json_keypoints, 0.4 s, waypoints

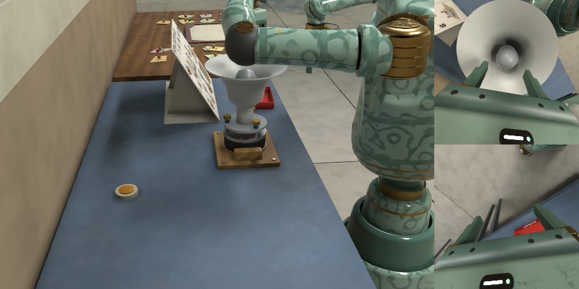R 353 -433 136, 0 0 -100, 0 100 0, 110. L 463 35 310, 0 -1 -100, -87 49 0, 76. Base. Camera 86 1215 688, 32 -82 -47, -93 -36 -1
{"right": {"points": [353.3, -433.7, 256.1, 353.2, -498.4, 135.9, 352.7, -368.4, 136.3]}, "left": {"points": [462.8, 36.1, 430.4, 420.9, 58.7, 310.3, 504.7, 11.8, 310.5]}, "base": [0.0, 0.0, 0.000]}

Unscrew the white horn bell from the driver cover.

{"right": {"points": [353.2, -433.6, 256.2, 353.2, -498.2, 136.0, 352.6, -368.2, 136.4]}, "left": {"points": [461.5, 38.1, 344.6, 419.5, 60.7, 224.5, 503.3, 13.8, 224.7]}, "base": [-0.1, 0.0, 0.000]}
